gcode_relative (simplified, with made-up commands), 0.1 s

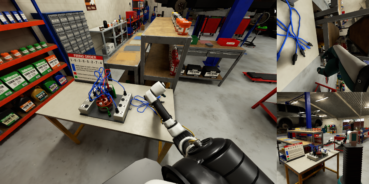R 451 -496 195, -16 -60 -78, 97 -26 0, 23, tips 14 20 125, 15 73 125, 6 44 74, -10 40 66, -22 39 59. Base. Head -30 42. Camera 65 -46 725, 64 -37 -67, -50 -87 0

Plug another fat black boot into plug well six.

G91 G1 X10.2 Y-4.4 Z-17.1 A0.4 B-0.1 C-1.5 S23.6
